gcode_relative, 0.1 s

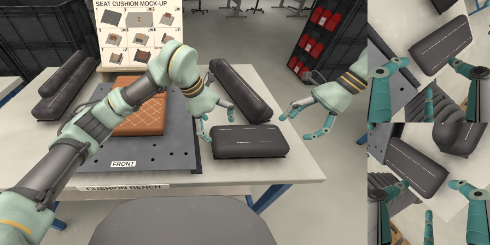R 467 -369 140, 0 47 -88, 1 -88 -47, 90, tips 0 -53 147, 46 27 146, -46 27 147. L 465 -109 140, 0 -47 -88, 0 -88 47, 90, tips 0 53 147, 45 -26 147, -46 -27 147. Base. Head -1 46. Camera 106 -4 523, 69 -1 -72, -2 -100 0

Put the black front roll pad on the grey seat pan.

T1 G91 G1 X0.0 Y0.0 Z-12.7 A0.1 B0.5 C0.0 S90.4
T2 G91 G1 X-0.8 Y-0.1 Z-13.6 A0.0 B0.0 C0.0 S89.7
